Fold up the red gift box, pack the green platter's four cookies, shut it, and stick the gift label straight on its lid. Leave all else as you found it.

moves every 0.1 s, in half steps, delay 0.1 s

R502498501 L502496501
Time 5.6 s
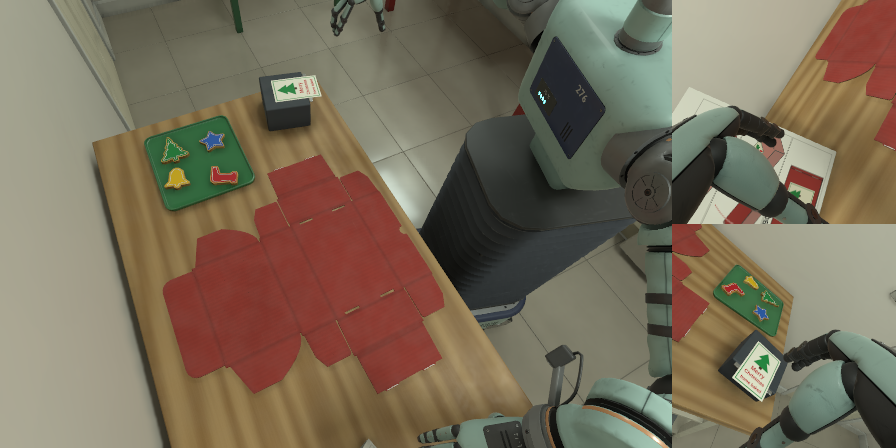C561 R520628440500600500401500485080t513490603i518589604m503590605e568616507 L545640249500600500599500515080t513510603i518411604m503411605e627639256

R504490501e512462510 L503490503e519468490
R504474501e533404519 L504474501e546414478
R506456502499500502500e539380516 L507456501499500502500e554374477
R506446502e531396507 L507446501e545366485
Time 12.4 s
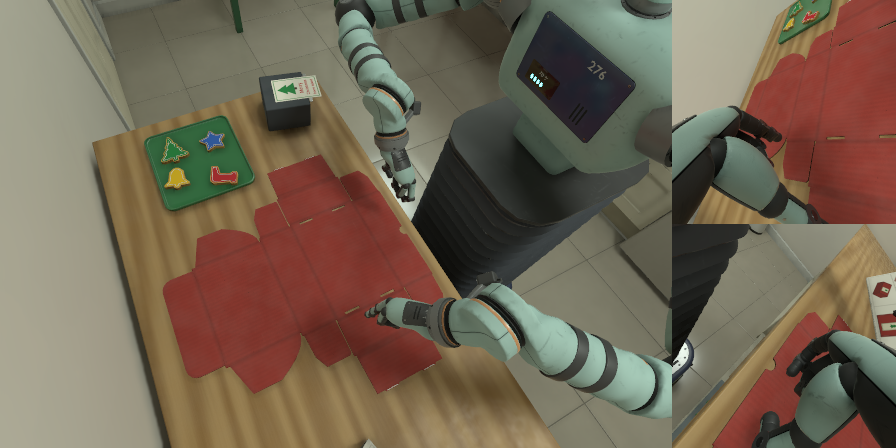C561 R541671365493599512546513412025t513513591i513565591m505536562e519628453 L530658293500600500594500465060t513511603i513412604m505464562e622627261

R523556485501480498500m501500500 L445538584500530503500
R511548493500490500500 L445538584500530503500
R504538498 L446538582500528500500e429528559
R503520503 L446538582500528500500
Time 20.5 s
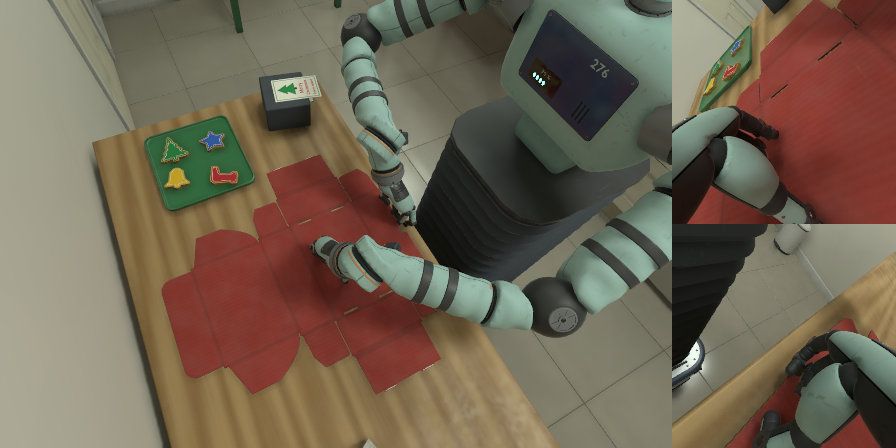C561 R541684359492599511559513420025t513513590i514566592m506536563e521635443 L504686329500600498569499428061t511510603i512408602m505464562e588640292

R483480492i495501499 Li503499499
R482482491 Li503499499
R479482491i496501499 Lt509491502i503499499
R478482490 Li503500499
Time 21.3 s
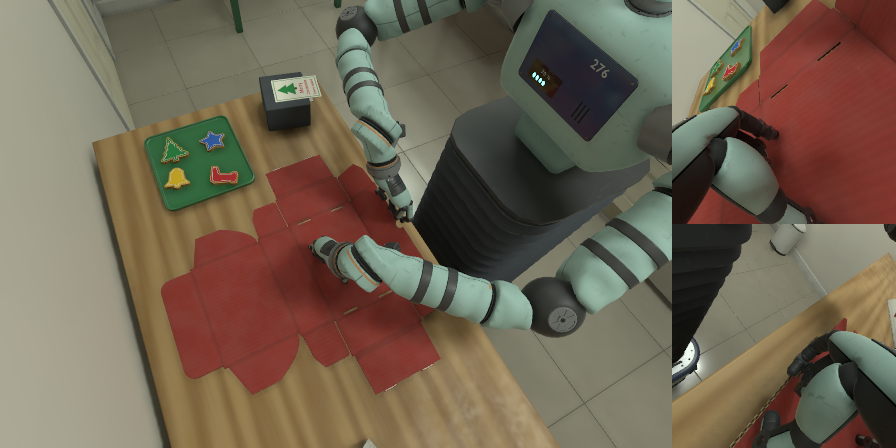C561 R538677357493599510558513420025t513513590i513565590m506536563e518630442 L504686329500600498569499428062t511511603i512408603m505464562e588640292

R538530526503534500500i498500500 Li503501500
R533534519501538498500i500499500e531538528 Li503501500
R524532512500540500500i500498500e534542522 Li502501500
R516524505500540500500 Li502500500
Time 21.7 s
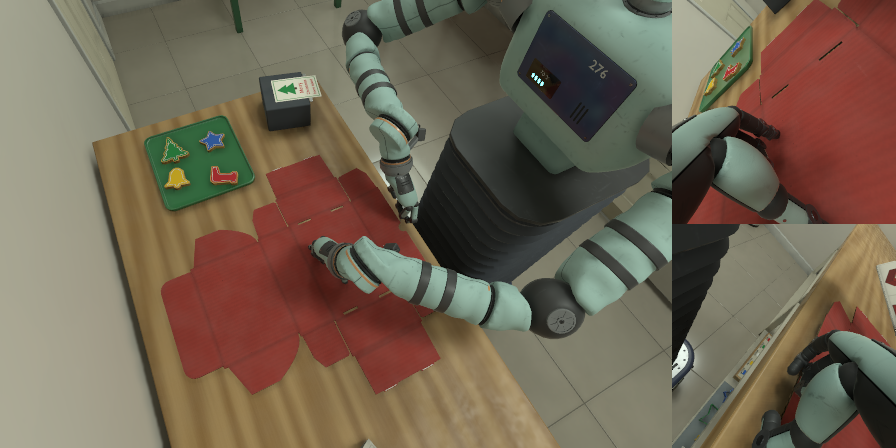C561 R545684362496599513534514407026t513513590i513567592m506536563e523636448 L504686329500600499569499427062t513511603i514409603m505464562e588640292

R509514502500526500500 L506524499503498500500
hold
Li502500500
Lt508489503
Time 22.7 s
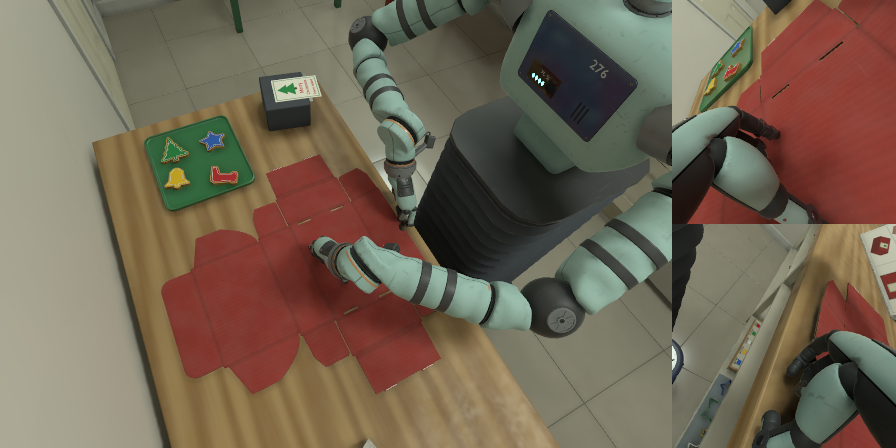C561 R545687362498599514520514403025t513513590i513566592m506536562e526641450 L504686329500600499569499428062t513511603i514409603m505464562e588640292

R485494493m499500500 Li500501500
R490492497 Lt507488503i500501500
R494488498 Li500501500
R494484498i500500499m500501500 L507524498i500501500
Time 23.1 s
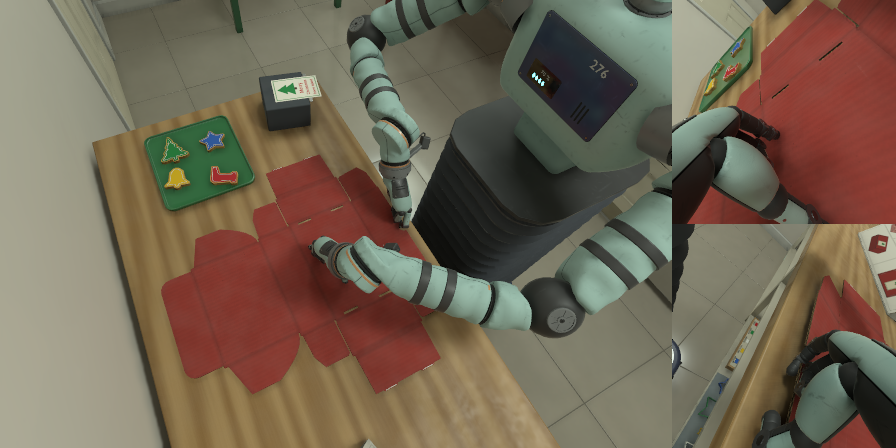C561 R542686361498599514520514403025t513513590i513566592m505536562e525639449 L504686329500600499569499427062t513511603i513409603m505464562e587640292

R493482497500500500500
R493480497 Li501501500
R490474497 Li501501500
R487470494i499500500 Lt507487503i501501500
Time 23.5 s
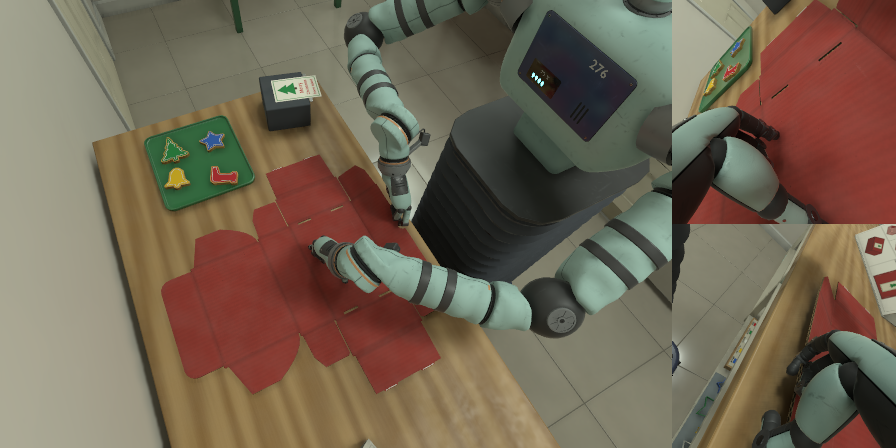C561 R541683361497599514520514403025t513513590i514566591m505537562e524637448 L504686329500600499569499427062t513511603i513409603m505464562e588640292

R482468491 Li501501500
R476464488 Li501501500
R469464485 Li501501500
R458468479 Li501501500
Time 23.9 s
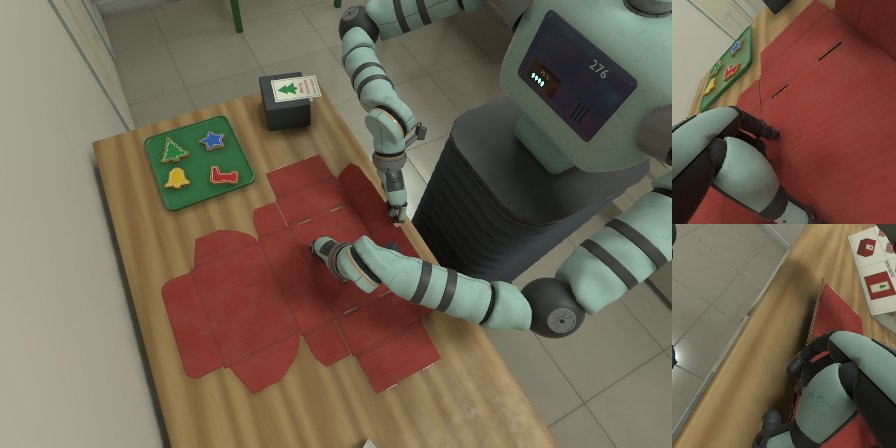C561 R537676359497599514521514403026t513513590i513566592m505537562e520633447 L504686329500600499569499428062t513511603i513409603m505464562e588640292

R452478477i499499499 Lt507488503i501501500
R454492478 Li501501500
R457502480 Li501501500
R457508480m500499500 Li501501500
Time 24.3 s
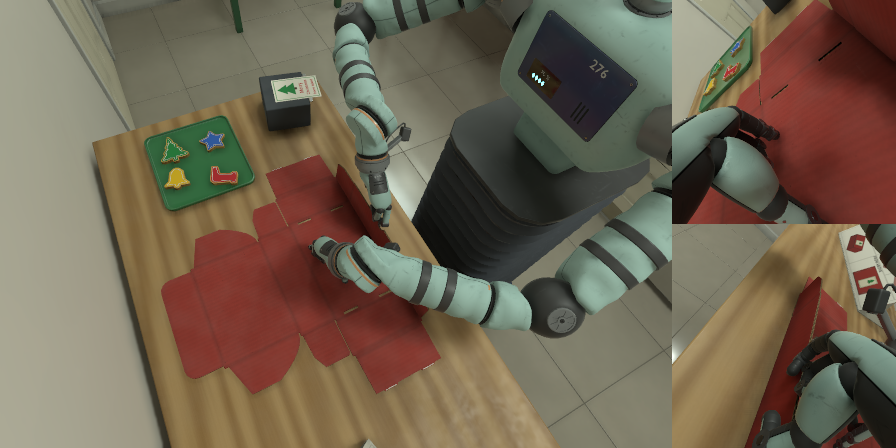C561 R528673354498599514521514403025t513513590i514565591m505537562e517629443 L504686329500600499569499428062t513511603i513409603m505464562e588640292

R461514481 Li501501500
R466520485 Li501501500
R472522487 Li501501500
R478522490i498501501 Li501501500
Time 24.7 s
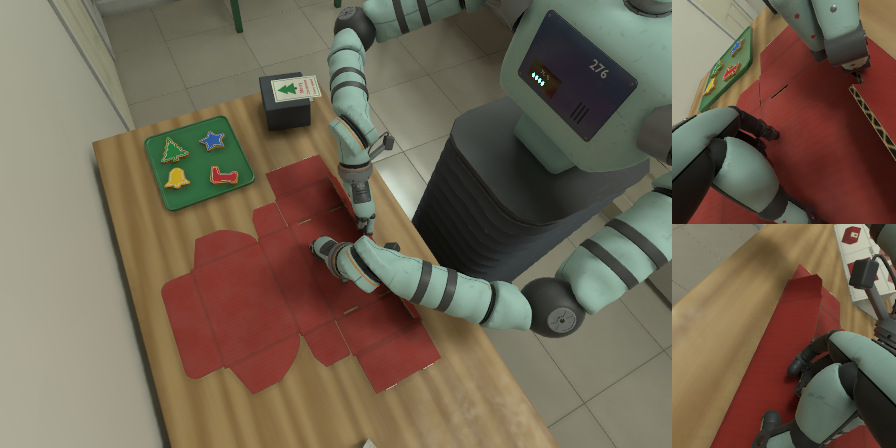C561 R520676350498599513521514403024t513513590i513565590m505536562e517629439 L504686329500600499569499428062t513511603i513409603m505464562e588640292

R485516493 Li501501500
Ri498502502 Li501501500
hold
hold
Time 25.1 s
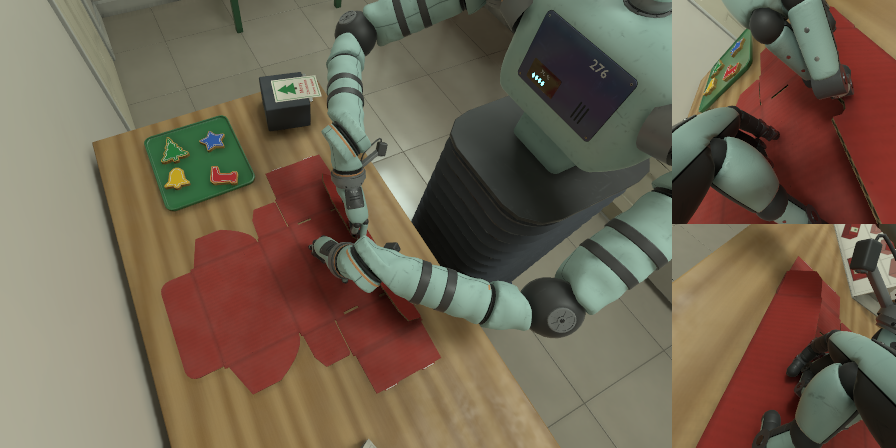C561 R518678349498599513521513403024t513513590i513564591m505536562e518630437 L504686329500600499569499428062t513511603i513409603m505464562e588640292

R505484504
R512462510i498503501e494488513
R510448523492508501500
R504448539479516501500
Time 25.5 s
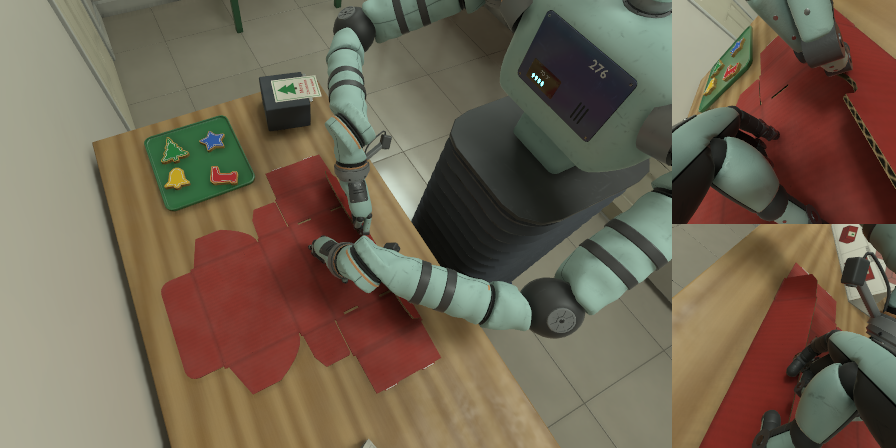C561 R519672351497599512520513403025t513513590i513566592m505536562e517629439 L504686329500600499569499428062t513511603i513409603m505464562e588640292

R504470565467526499500i499501500 Li501501500
R505494586457534499500i500499499 Lt506488502
R507506593450538501500
R508510592450536501500e621540639
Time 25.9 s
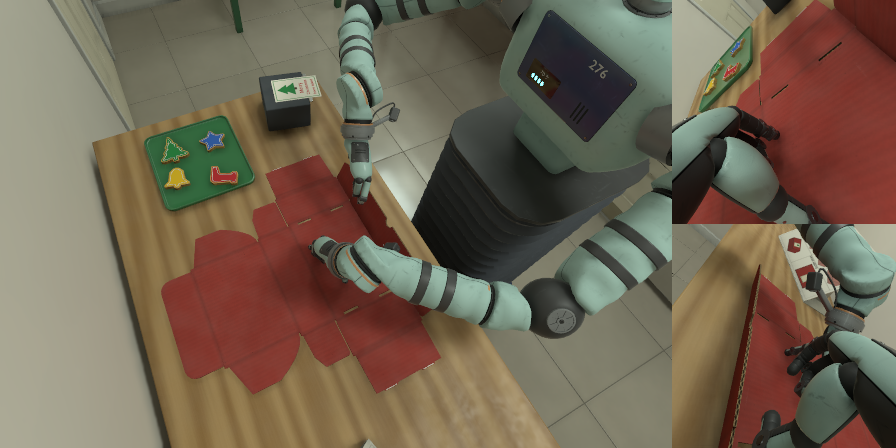C561 R520667365497599485498485401025t513513590i513567592m505536562e524632462 L504686329500600499569499428062t513511603i513409603m505464562e588640292

R508508576459530500500 Lt506488503
R505506558469524500500
R503504531483514502500 Lt507489502i502502500
R501502508494506501500 Li502502500
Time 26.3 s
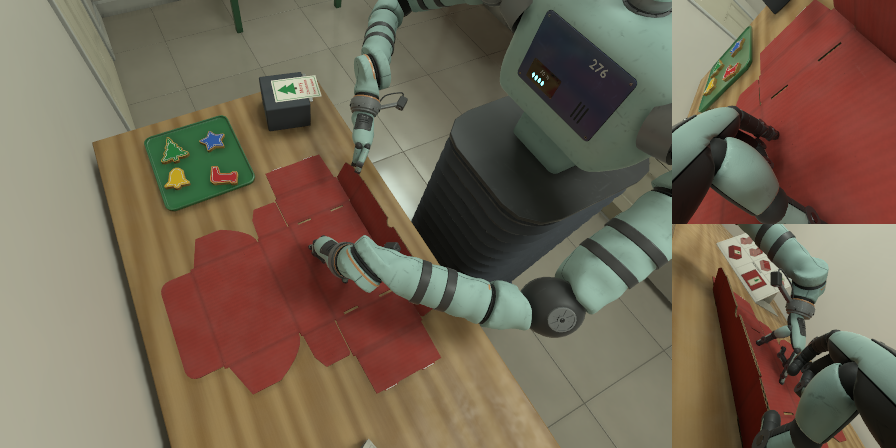C561 R521669379491591460479459411025t513513590i513566591m505536562e547637486 L504686330500600499569499428062t512511603i512409603m505464562e588640292

Li502502500
Lt506489502i502502500
hold
Li501502500
Li501502500
Lt505490502i501502500
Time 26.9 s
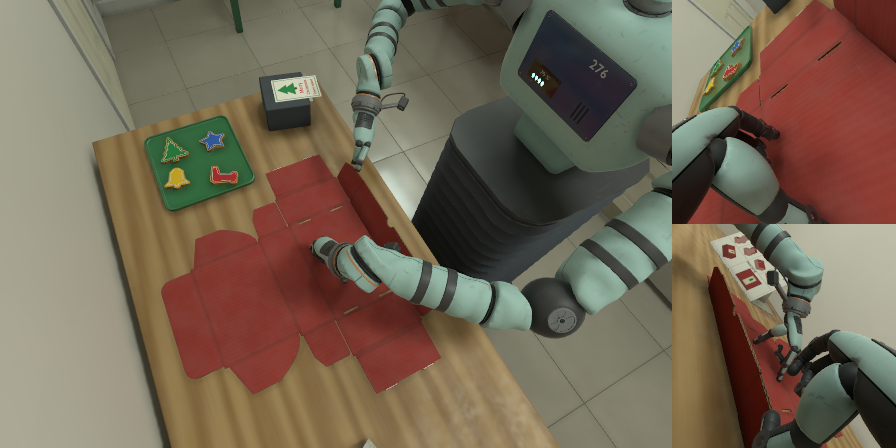C561 R521669379490591459478458412025t513513590i513566591m505536562e550638488 L504686329500600499569499428061t513510603i513409603m505464562e588640292

Li501502500
Li501502500
hold
Li502502500
R495504496 Li501503500
R487516494 Lt504489502
R482528493
R480532489
R479526488
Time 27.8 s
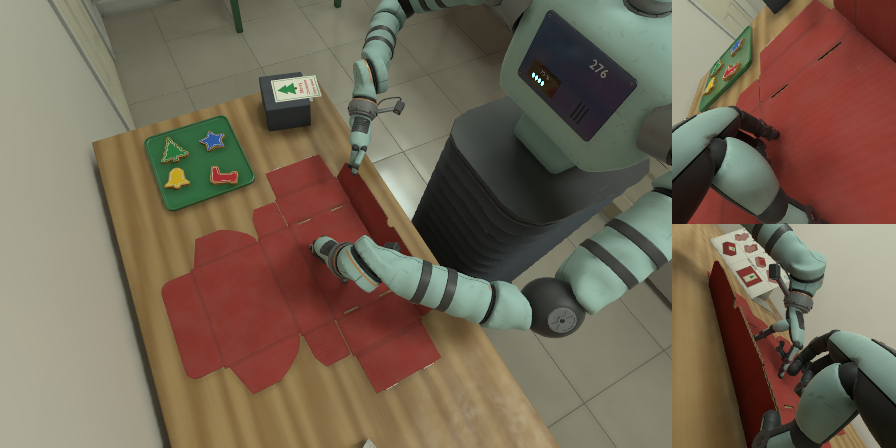C561 R519672379490591459478458412025t513513590i513566591m505536562e549639486 L504686329500600499569499428061t513510603i513409603m505464562e588640292

R476512488
R473500486
R468490482t501500500 Li502503501
R469484475 Li502503501
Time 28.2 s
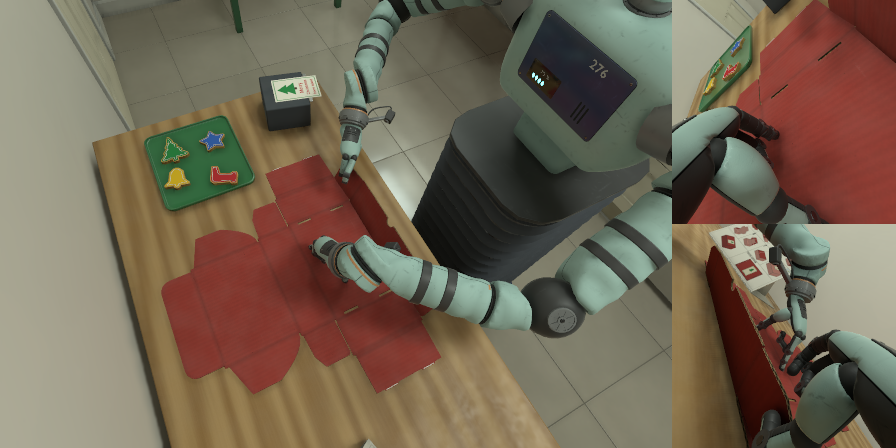C561 R514676376490591459478458412025t513513590i513566591m505536562e545639483 L504686329500600499569499428061t513510603i513409603m505464562e588640292

R471482466 Li502503501
R474484459
R482486452
R492490450
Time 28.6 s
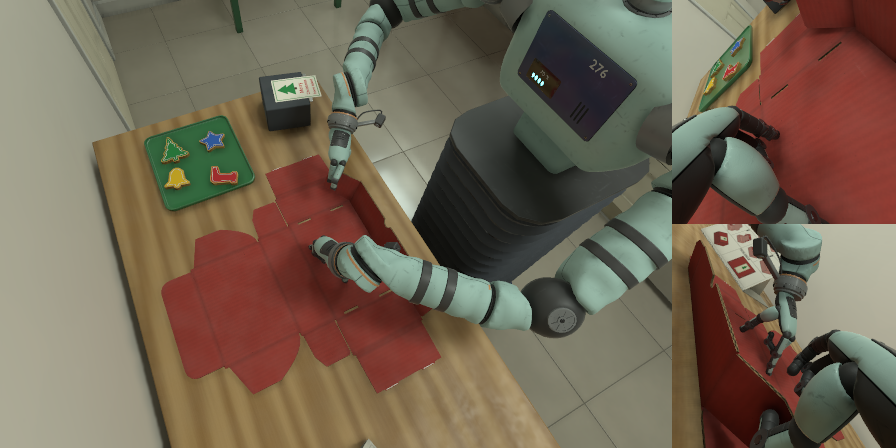C561 R508673369490591459478458412026t514513590i513566591m505536562e539640476 L504686329500600499569499428061t513510603i513409603m505464562e588640292

R502494447t499500500
R512498450 Lt504489502
R519500454
R526504462
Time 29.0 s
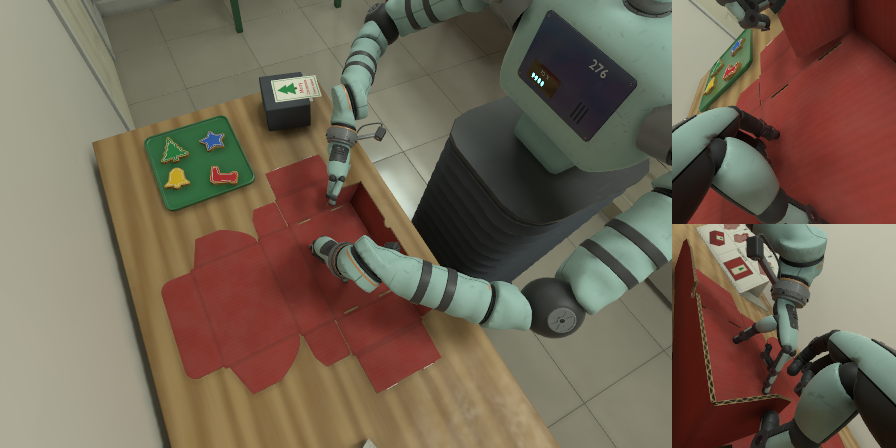C561 R508672358490591459478458412026t513513590i513566591m505536562e537645467 L504686329500600499569499428061t513510603i513409603m505464562e588640292

R531508468
R530510476 Li501504501
R529510483t500501500 Li501504501
R527510489 Li501504501
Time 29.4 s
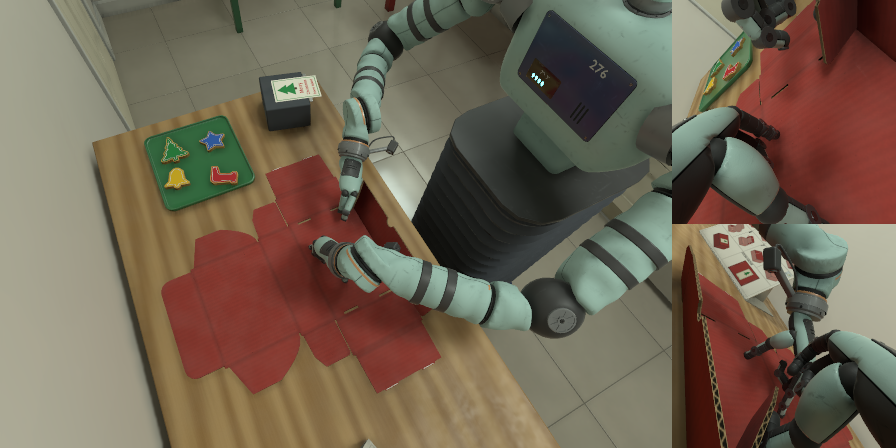C561 R514673351490591459478458412026t513513590i513566591m505536562e540651460 L504686329500600499569499428061t513510603i513409603m505464562e588640292

R523510493 Li501504501
R518508497 Li501503501
R513506497
R508504499t501500500
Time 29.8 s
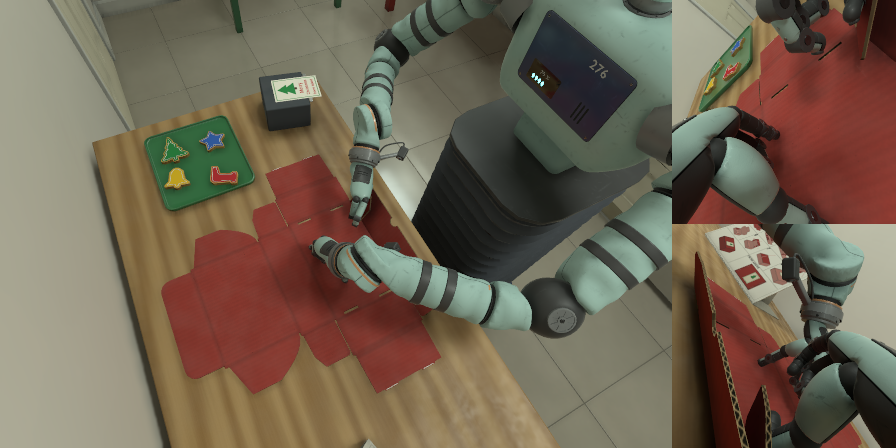C561 R519676350490591459478458412025t512513590i513566591m505536562e544654459 L504686329500600499569499428061t513510603i513409603m505464562e588640292

hold
hold
Rt501500500
hold
R493488502t502500500
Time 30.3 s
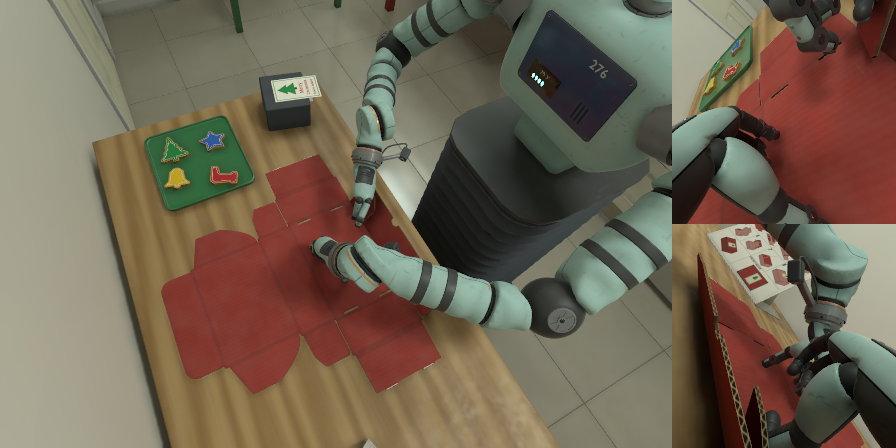C561 R521676350490591459478458412025t513513590i513566591m505536562e545655459 L504686329500600499569499428061t513510603i513409603m505464562e588640292

R484468510 Li500504501
R477450522 Li500504501
R472436534 Li500504501
R457444537503496500500t499500500e461446533 Li501504501
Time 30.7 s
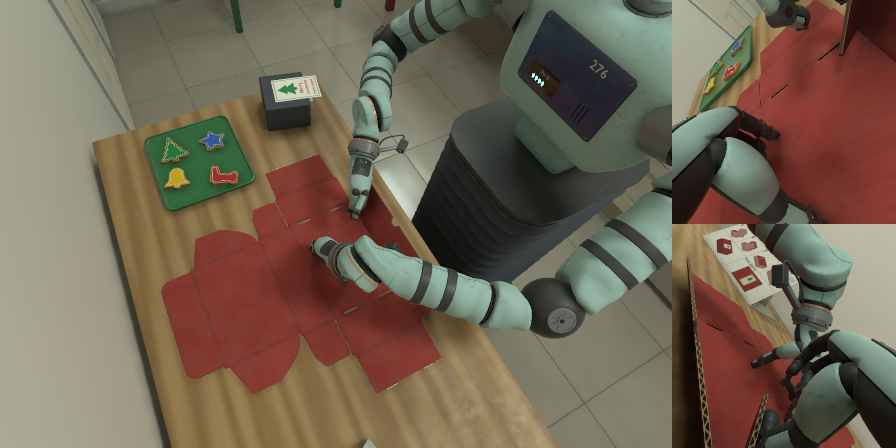C561 R518670353490591459478458412025t514513590i513566591m505536562e541651462 L504686329500600499569499428061t513510603i513409603m505464562e588640292

R430470533510492498500e446432523 Li501504501
R406496524515490497500e437426505 Li501504501
R394514517520488498500e441436483 Li501503501
R389522510520488498500
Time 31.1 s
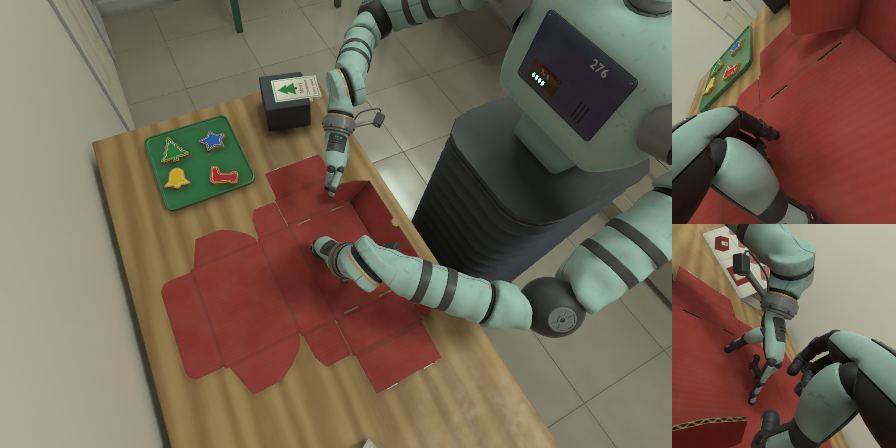C561 R504663360493593465482464408025t513513590i513566591m505536562e530637466 L504686329500600499569499428061t513510603i512409603m505464562e588640292

R390526509518488497500
R394530510518486497500
R398532508520486498500
R419542501516490500500
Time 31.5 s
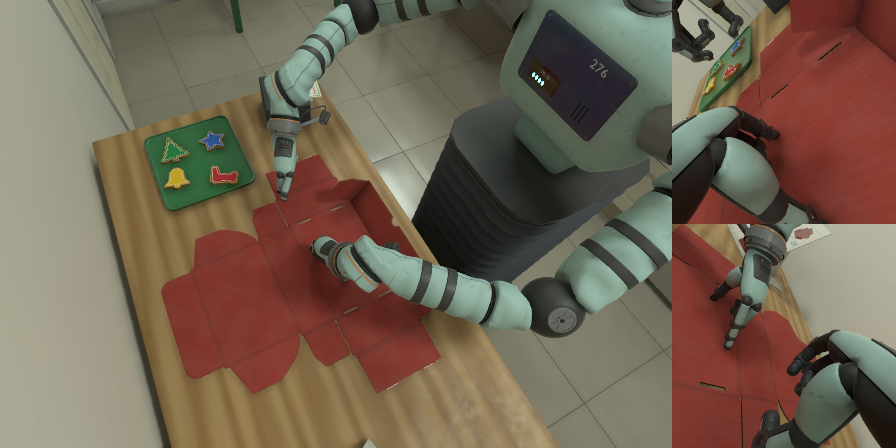C561 R480669363498597478491477403025t513513590i513566591m505536562e520629455 L504686329500600499569499428061t513510603i513409603m505464562e588640292

R450554495510494500500
R477558494507498501500
R493556492
R502546491502500501500
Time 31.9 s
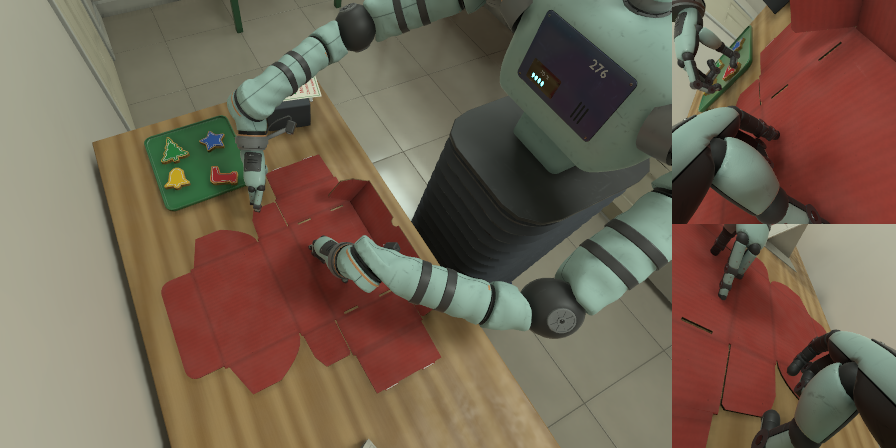C561 R467680363500599485497485401025t513513590i513566591m505536562e518630441 L504686329500600499569499428061t513510603i513409603m505464562e588640292

R505536491
R506522489
R505510491
R505502491
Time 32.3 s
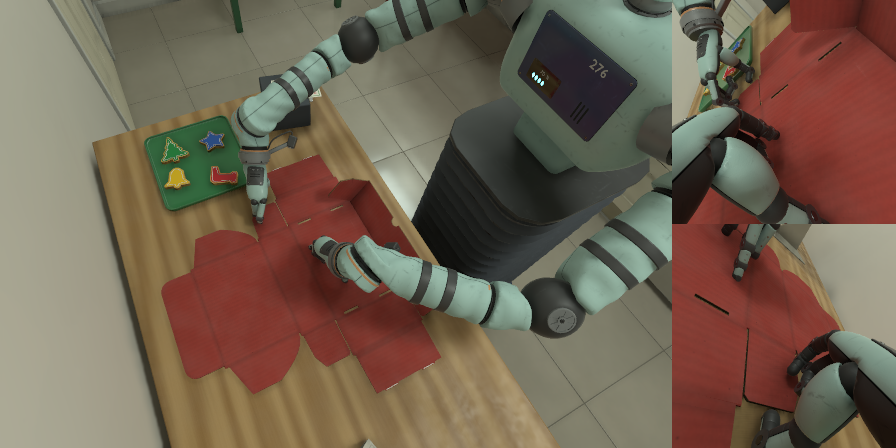C561 R468688361499599486497486401025t513513590i513566591m505536562e519633437 L504686329500600499569499428061t513510603i513409603m505464562e588640292

R505502491
R504500488 Lt504489502
R506500487
R506500487
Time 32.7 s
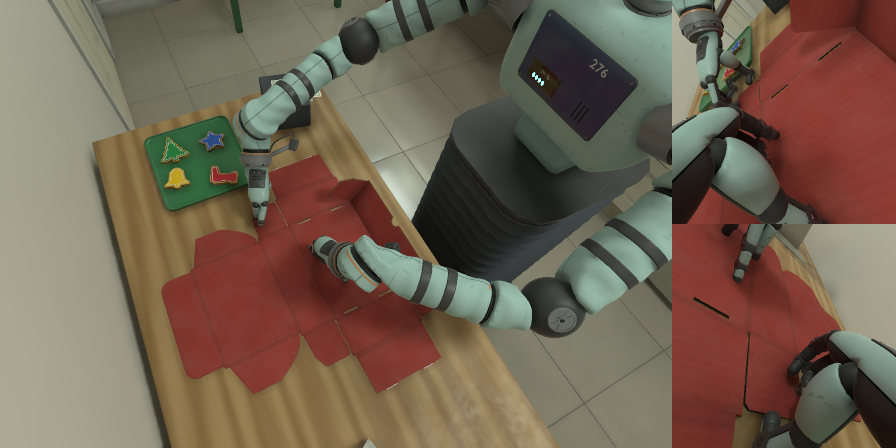C561 R468688360499599486497486401026t512512590i513566591m505536562e519633436 L504686329500600499569499428061t513510603i513409603m505464562e588640292

Rt502501500
R504498488t503502500
R503496490 Li502503501
R505492491t504504499
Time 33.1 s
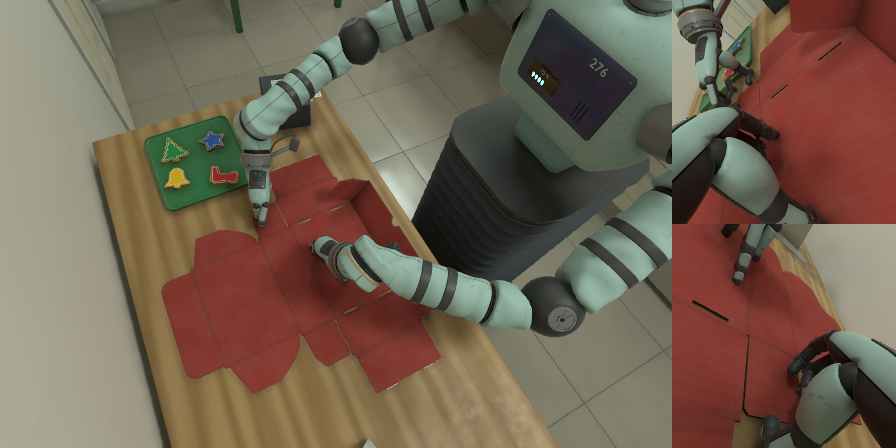C561 R469688359499599487497487401028t511510591i513566591m505536562e519633436 L504686330500600499569499428061t513510603i512409603m505464562e588640292

R505488491
R505484491t505505498
R506482489t505506498
R506478487t505506497
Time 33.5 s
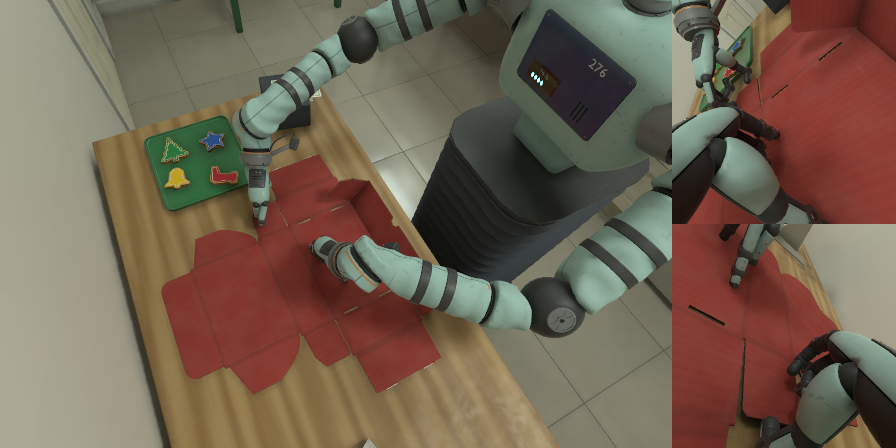C561 R469686359499599486497486401028t511510592i513566591m505536562e519632437 L504686329500600499569499428061t513510603i513409603m505464562e588640292

R507474485t506506497
R509472482t506506497
R512470476t507506497
R515468469
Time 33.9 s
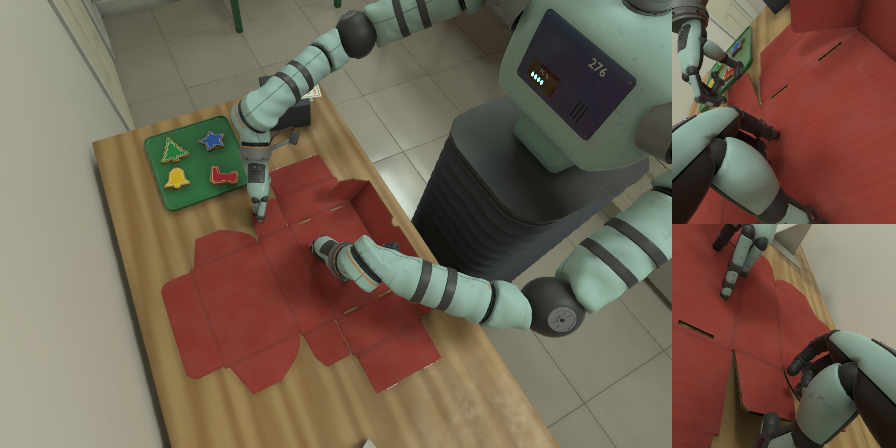C561 R469682359499599486497486401026t512512591i513566591m505536562e518630438 L504686330500600499569499428061t513510603i513409603m505464562e588640291

R519468461
R520474457
R521482455t504500500
R521486455t503498501
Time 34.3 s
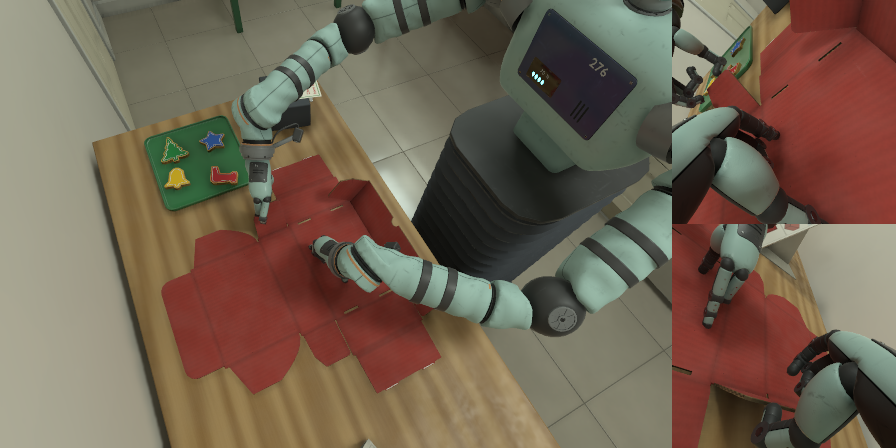C561 R472673352499599486497486401021t516518588i513566591m505536562e516627436 L504686330500600499569499428061t513510603i513409603m505464562e588640292

R524492455t502497501 Li501503500
R524496455t501496501
R522502456t499496501
R520508460t498497501
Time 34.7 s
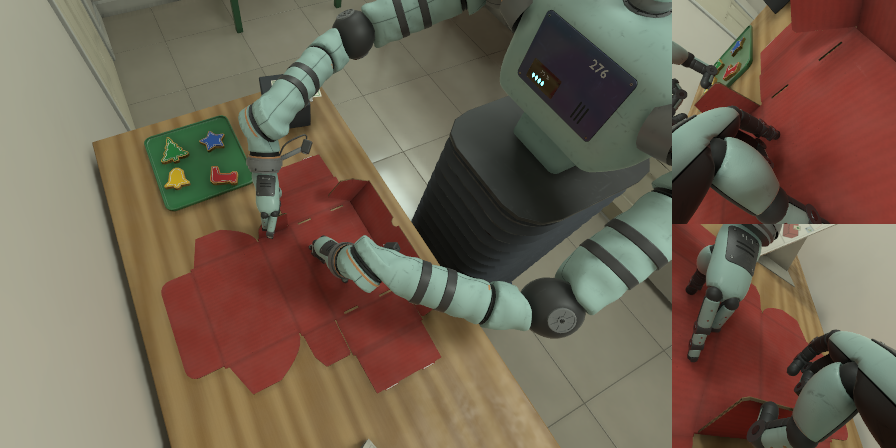C561 R477671343499599486497486401023t518516589i513566591m505536562e516626431 L504686329500600499569499428060t513510603i513409603m505464562e588640292

R518514465t497498501
R512524469t498498501
R508532471 Lt504489502
R507534475
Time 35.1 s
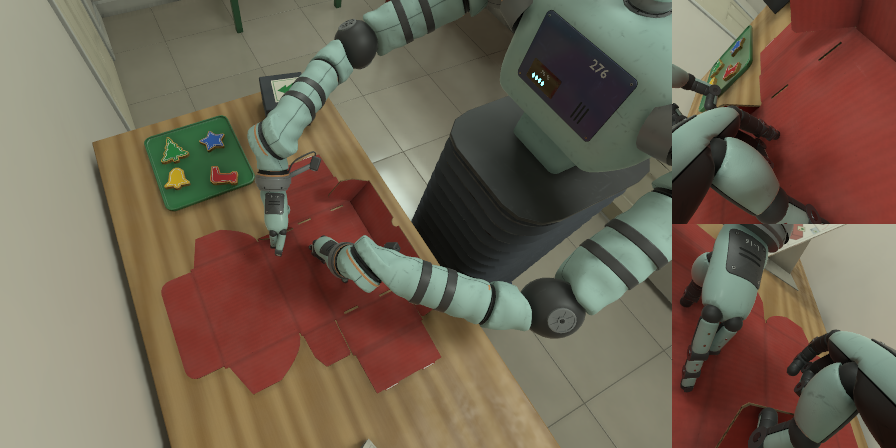C561 R481674335499599486497486401026t515513590i513566591m505536562e517628425 L504686329500600499569499428060t513510603i513409603m505464562e588640292

R508534481
R506528487
R503520490 Li500503500
R502512494
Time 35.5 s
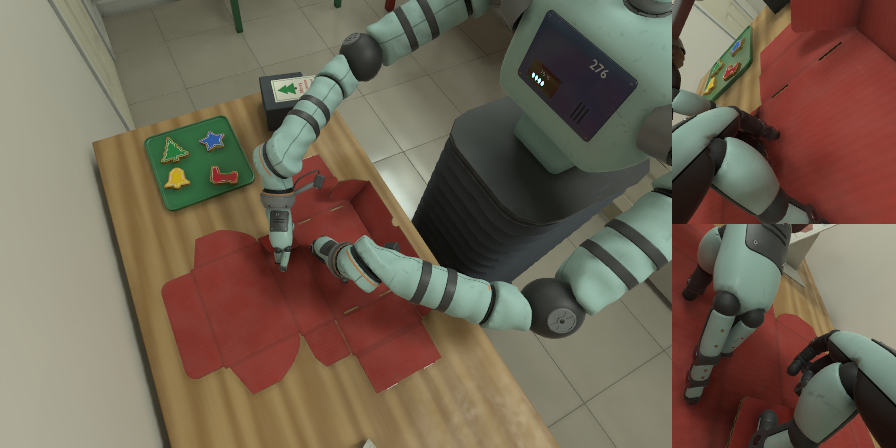C561 R482681331500599486497486401026t515512591i513566591m505536562e520631420 L504686329500600499569499428060t513510603i513409603m505464562e588640292

R501506496
Rt500501500
hold
R500498500
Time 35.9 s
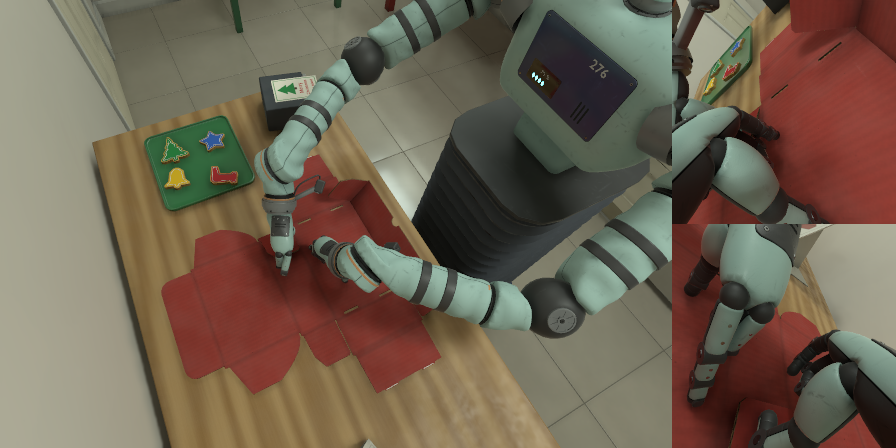C561 R483683330499599486497486401026t515512591i513566591m505536562e521631418 L504686329500600499569499428060t513510603i513409603m505464562e588640292

hold
Rt500501500 Li501503500
Li501503500
R496488505 Li501503500
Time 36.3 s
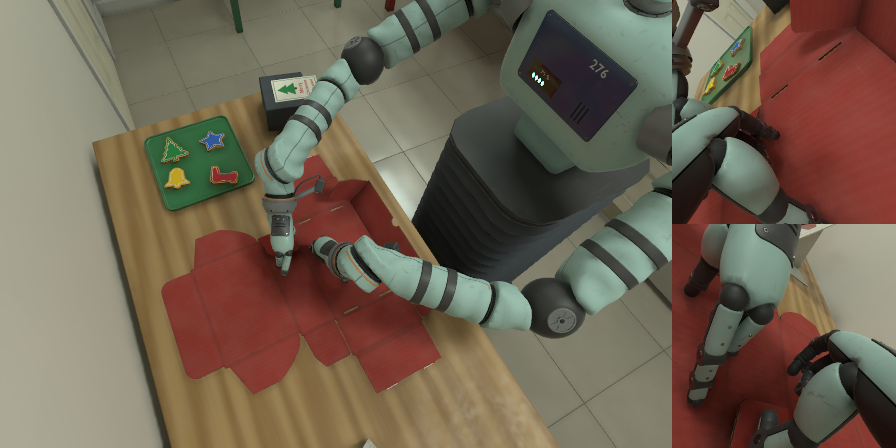C561 R483683330499599486497486401026t515513590i513566591m505536562e521631418 L504686329500600499569499428060t513510603i513409603m505464562e588640292

R493470512t499500500 Li501503500
R491450518t499500500 Li501503500
R490434522e476468532 Li501503500
R490438538t499500500 Li501503500
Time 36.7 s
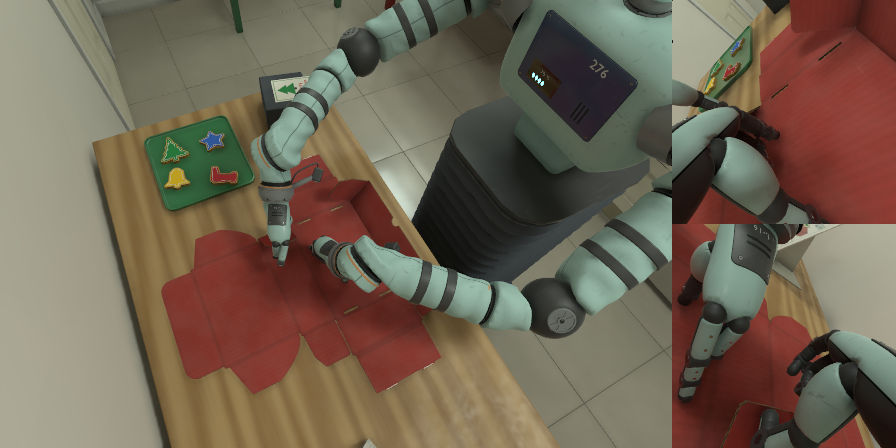C561 R481675333499599486497486401025t514513590i513566591m505536562e519629422 L504686329500600499569499428060t513510603i513409603m505464562e588640292

R493458566501498498500 Li501503500
R494480587 Li501503500
R496500600501498498500 Li501503500
R497510606501496498500 Li501503500
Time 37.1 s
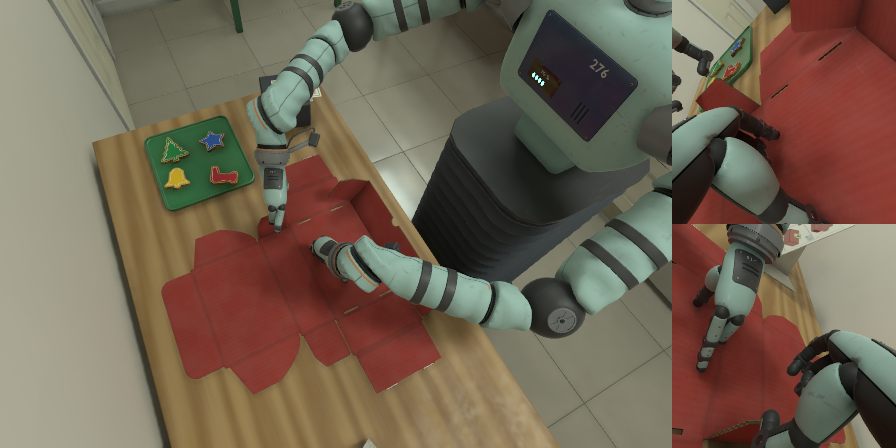C561 R479667348499599486497486401025t513513590i513566591m505536562e515625437 L504686329500600499569499428060t513510603i513409603m505464562e588640292

R497514606 Li501503500
R495514604501496498500 Li501502500
R497514606 Li501502500
R498516601501498498500 Li501502500
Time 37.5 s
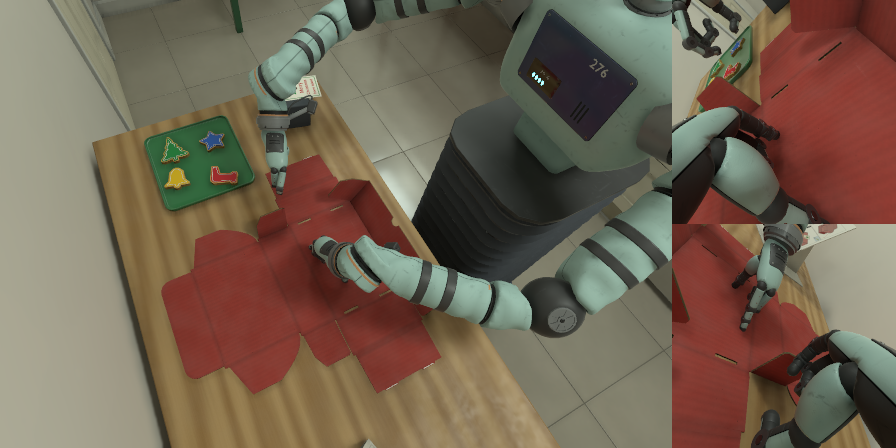C561 R479670371500599487500487401025t513513590i513566591m505536562e519626456 L504686329500600499569499428060t513510603i513409603m505464562e588640292

R497522596501496498500 Li501503500
R499534574 Li501503500
R503548544 Li501503500
R503554518503500500500 Li501502500
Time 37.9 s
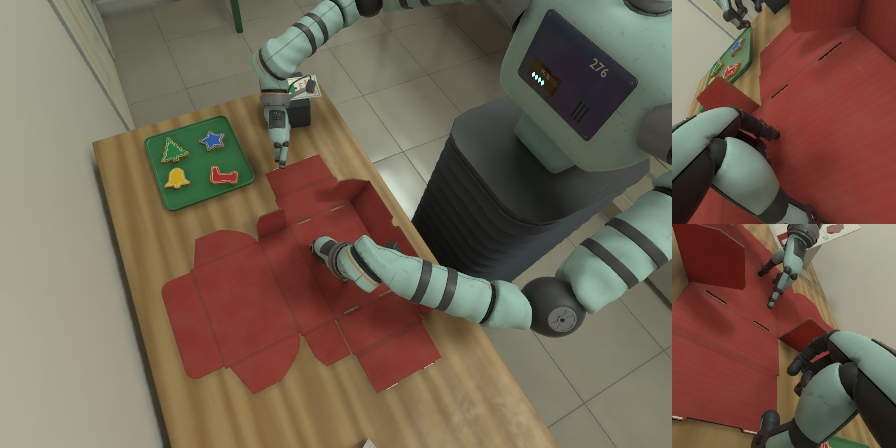C561 R479676390500599487502487401025t513513590i513566591m505536562e525627469 L504686329500600499569499428061t513510603i513409603m505464562e588640292

R503550500 Li501502500
R505540491 Li501502500
R505532491 Li501503500
R503520490 Li501503500
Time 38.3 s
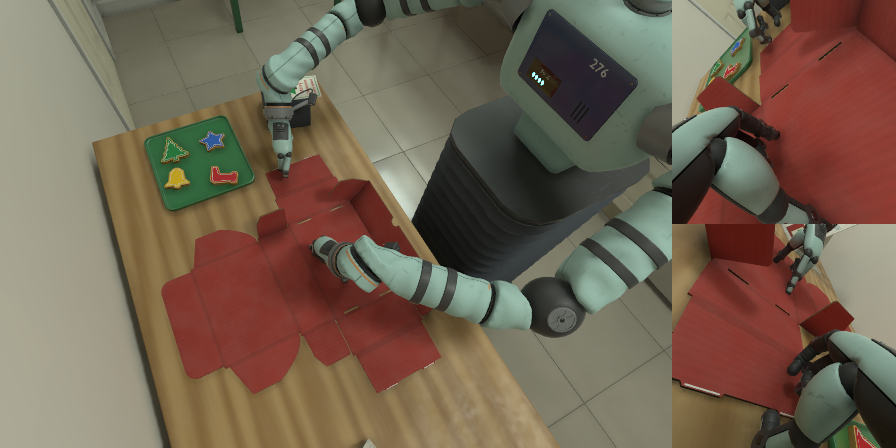C561 R480687391500599488502488401025t513513590i513566591m505536562e527632468 L504686329500600499569499428060t513510603i513409603m505464562e588640292

R502508491 Li501503500
R503502490 Li501502500
R504502488 Li501502500
R504502488 Li501502500
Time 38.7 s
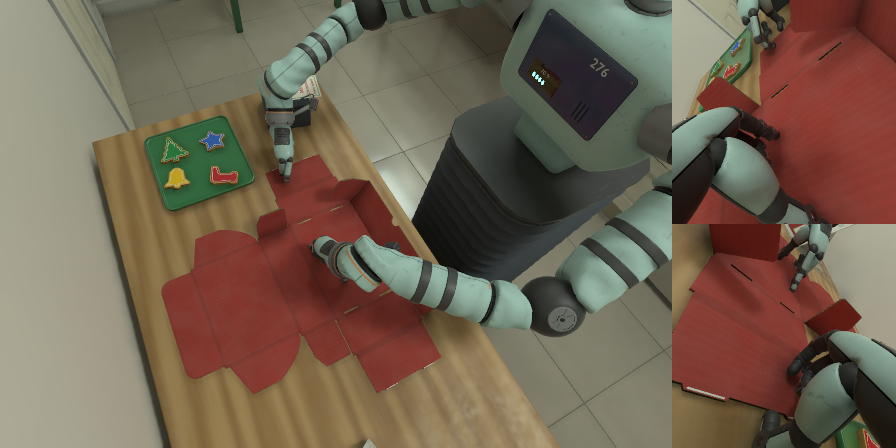C561 R480688389500599488501488401025t513513590i513566591m505536562e528633467 L504686330500600499569499428060t513510603i513409603m505464562e588640292

R506500487 Li501503500
R507500485 Li501503500
Li501502500
R503500490 Li501502500
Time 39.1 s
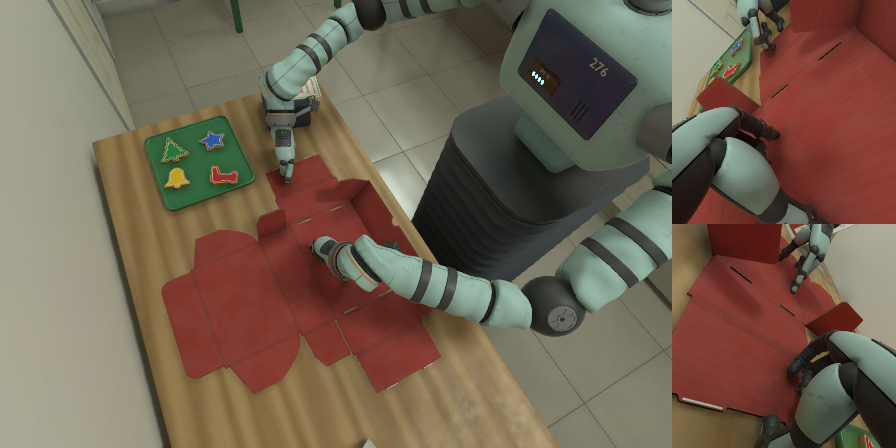C561 R481688388500599488502488401027t511511591i513566591m505536562e527633466 L504686330500600499569499428061t513510603i513409603m505464562e588640292

R503496490t503503500 Li501502500
R503492490 Li501502500
R503488490t504504499 Li501502500
R503484490 Li501502500
R505482491t505506498 Li501502500
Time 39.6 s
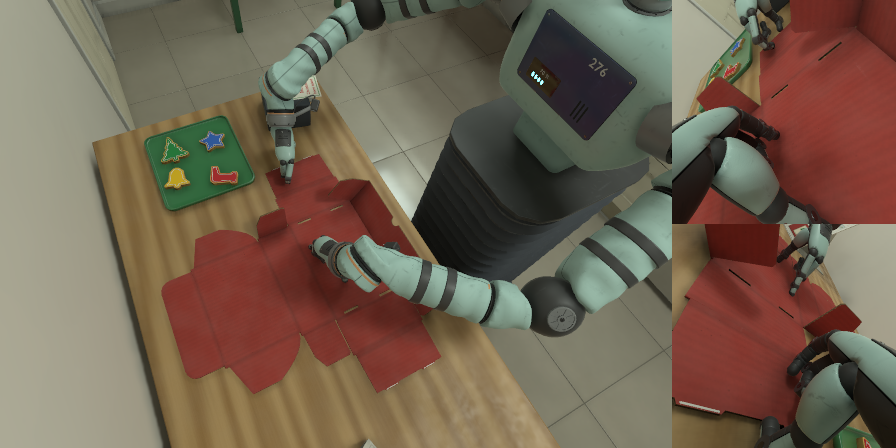C561 R481687388500599488502488401029t511510592i513566591m505536562e527633466 L504686330500600499569499428061t513510603i513409603m505464562e588640292

R504478488t505506497 Li501502500
R506474487t506507497 Li501502500
R509470482 Li501502500
R512468476t505507497 Li501502500
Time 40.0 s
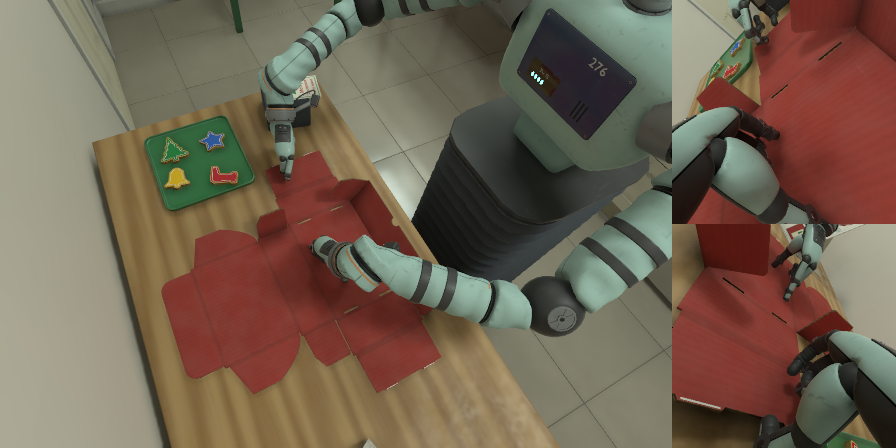C561 R481683387500599488502488401027t512511591i513566591m505536562e526631467 L504686330500600499569499428061t513510603i513409603m505464562e588640292

R515466469t506506497 Li501502500
R517466463t506506497 Li501502500
R520472457 Li501502500
R521480452 Li501502500
